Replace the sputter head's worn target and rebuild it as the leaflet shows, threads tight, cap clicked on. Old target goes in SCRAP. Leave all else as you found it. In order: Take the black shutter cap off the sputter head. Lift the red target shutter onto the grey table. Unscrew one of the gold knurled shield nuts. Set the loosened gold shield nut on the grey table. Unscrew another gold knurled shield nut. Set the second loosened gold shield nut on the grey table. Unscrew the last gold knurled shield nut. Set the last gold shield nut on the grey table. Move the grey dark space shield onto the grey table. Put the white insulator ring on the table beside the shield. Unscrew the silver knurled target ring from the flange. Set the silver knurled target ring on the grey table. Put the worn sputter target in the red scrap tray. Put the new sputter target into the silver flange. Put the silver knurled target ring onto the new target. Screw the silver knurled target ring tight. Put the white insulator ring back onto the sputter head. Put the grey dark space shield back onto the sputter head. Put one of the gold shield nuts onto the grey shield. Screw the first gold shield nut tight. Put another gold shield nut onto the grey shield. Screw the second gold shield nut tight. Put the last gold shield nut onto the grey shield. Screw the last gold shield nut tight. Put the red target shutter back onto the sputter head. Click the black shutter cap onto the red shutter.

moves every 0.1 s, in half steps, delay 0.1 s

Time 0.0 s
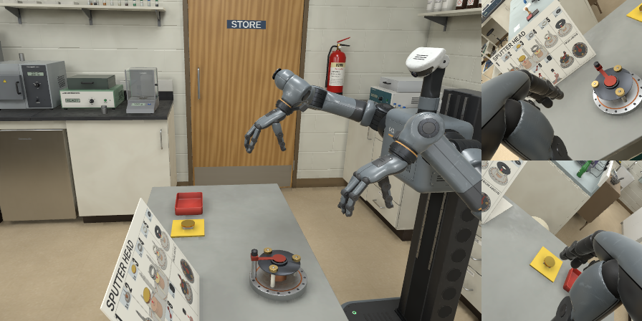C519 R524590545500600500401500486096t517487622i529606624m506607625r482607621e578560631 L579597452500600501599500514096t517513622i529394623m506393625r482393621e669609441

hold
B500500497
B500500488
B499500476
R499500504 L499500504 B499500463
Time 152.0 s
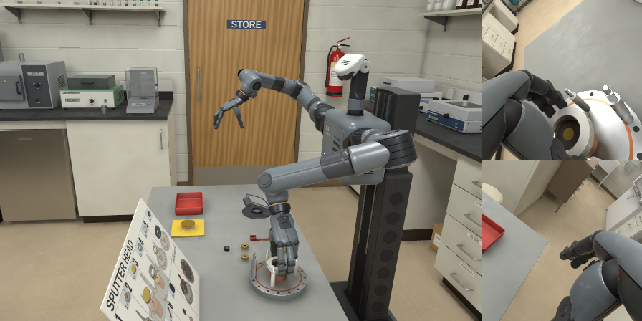C519 R489598653500600501401500489096t517487622i529606623m506607625r482607621e576565718 L530653473501600499477501597065t517496624i527415625m506415625r487460567e601567473

Lt499502500i500499500m500505500
Lt500498500i500501500m500501500
Lt501493500i500502500m500502500r500500498
Lt501488500i500505500m500503499r500500497
L500498500m500504499
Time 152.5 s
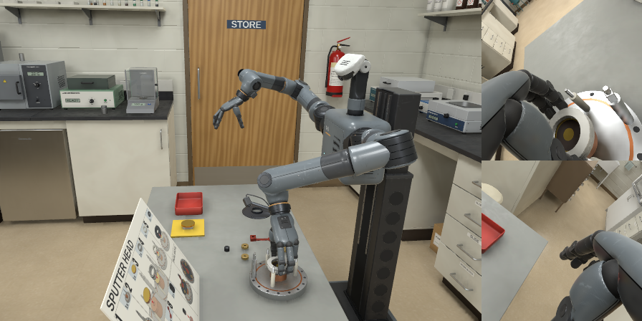C519 R489598653500600501401500489096t517487622i529606623m506607625r482607621e576565718 L530653473501600499477501597061t517495624i527416625m506417625r487460566e601567473

L500494500i500506500m500506499r500500497
L500488500r500500497
L502484501r500500497
L502480501t500490499r500500497
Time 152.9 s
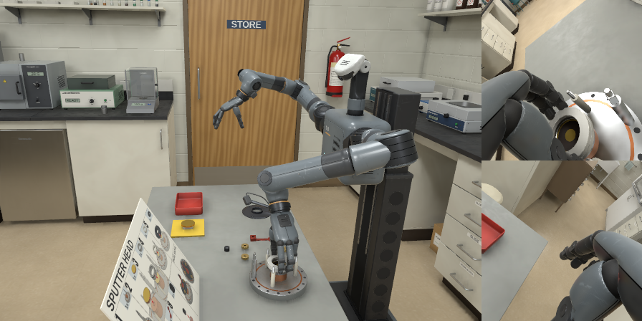C519 R489598653500600501401500489096t517487622i529606623m506607625r482607621e576565718 L530652473501600499477501597060t517494624i527417625m506418624r487460562e602567473

L500474500
L499468502r500499497
L500464500
L498458508
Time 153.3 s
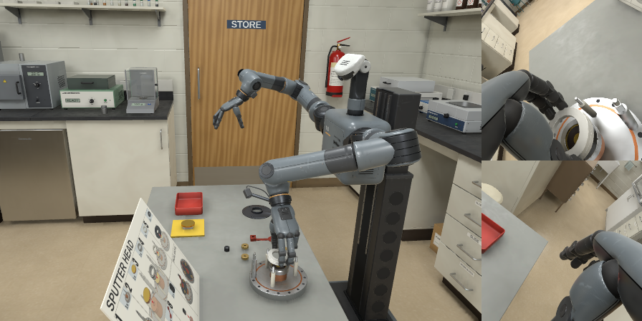C519 R489598653500600501401500489096t517487622i529606623m506607625r482607621e576565718 L530645473501600499477502597060t517494623i527417625m506418625r487459558e605566473

L497448520t501490500r500499499
L489456547
L482478582502500501500
L475500607e429496510
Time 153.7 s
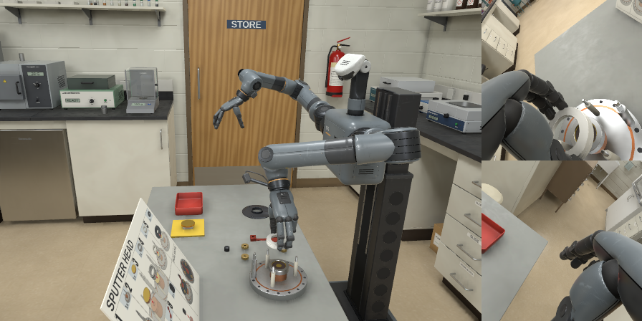C519 R489597653500600501401500489096t517487622i529606623m506607625r482607621e576565718 L529636480501600499476501597060t517494623i527417625m506418625r487458557e604565473

L472510619e410496517
L471518623e403502524
L474530621e398510533
L475538617
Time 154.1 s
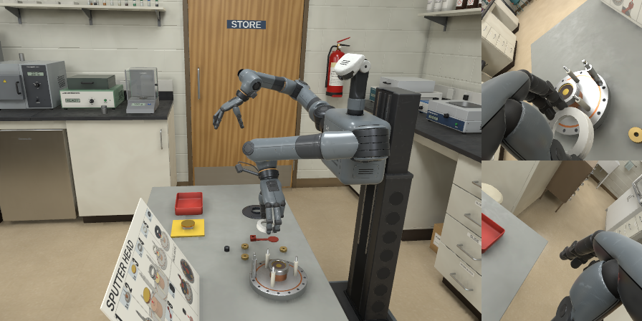C519 R489598653500600501401500489096t517487622i529606623m506607625r482607621e576565718 L523639506500600499477501597060t517494623i527417625m506418625r487458557e586565477

L475542616
L475546616
L475548616504500501500e406518574
L477548610e417516579
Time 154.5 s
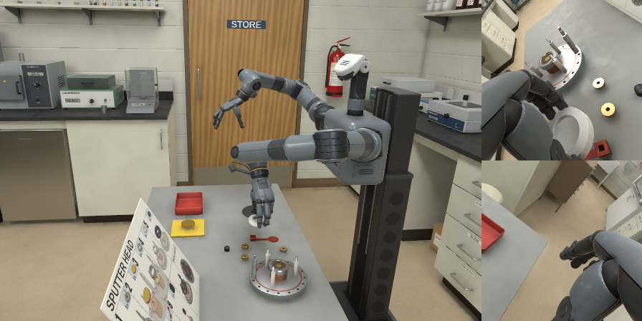C519 R489598653500600501401500489096t517487622i529606623m506607625r482607621e576565718 L518649531501600499477501597060t517494623i527417625m506418625r487458557e563570488

L477548601e430526576
L483552578
L489556549
L496552522
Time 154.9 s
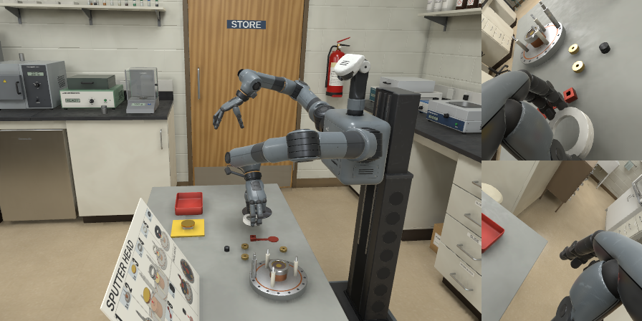C519 R489598654500600501401500489096t517487622i529606623m506607625r482607621e576565718 L514660550500600499477501597060t517494623i527417625m506418625r487458557e547575504

L500540506
L500524500
hold
hold
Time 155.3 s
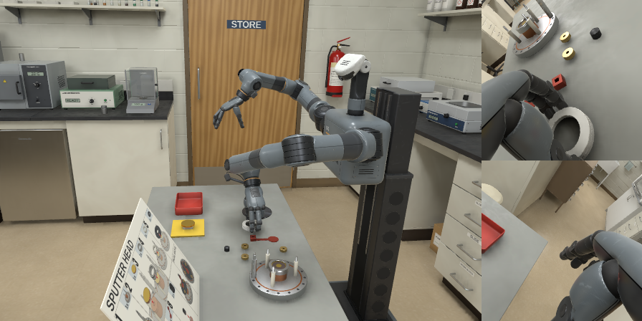C519 R489597653500600501401500489096t517487622i529606623m506607625r482607621e576565718 L514666552500600499477501597060t517494623i527417625m506419624r487458557e545580508

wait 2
Lt501494500i500503500m500502500
Lt500499500i500500501m500501500
Lt500501500i500499500m500499500
Lt500502500i500498500m500498500
Lt500502500i500497500m500497500
Lt500502500i500496500m500497500
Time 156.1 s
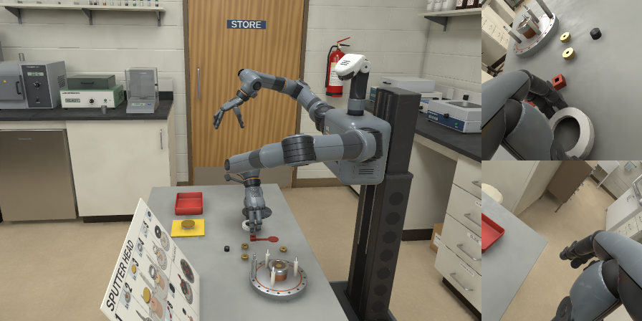C519 R489598654500600501401500489096t517487622i529606623m506607625r482607621e576565718 L514666552499600499477501597064t517497623i527416625m506416624r487458557e544580508

Lt500507500i501488500m500489500r500501503
Lt500506500i501486499r500501505
Lt500503500i501484499r500502506
Lt500499500i501489498r500500506
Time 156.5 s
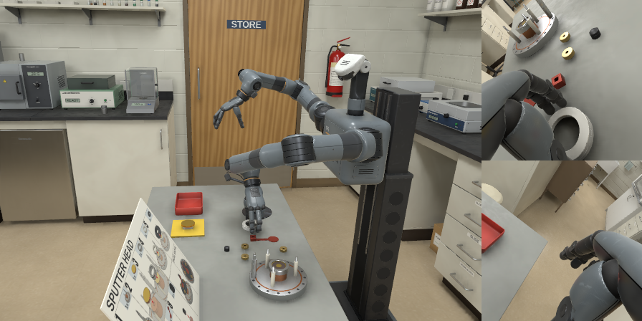C519 R489598654500600500401500489096t517487622i529606623m506607625r482607621e576565718 L514667553499600499477501597079t517503623i528406625m506408624r487459561e544580509

L499504496502500499500i500498500m500497502r500500504
Li500504500m500496502r500500503
L501502496i499506501m500495502
L501500496m500494501
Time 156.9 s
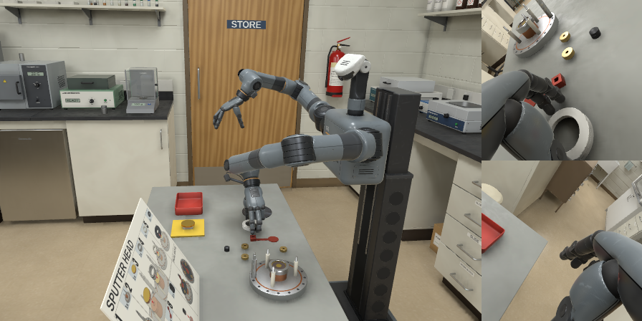C519 R489598654500600501401500489096t517487622i529606623m506607625r482607621e576565718 L514666552500600499477501597079t517501623i528403624m506409624r487460566e544580509

L501490496m500494501
L502474494m500495501
L502458484502506501500m500501500
L507450465500516500500
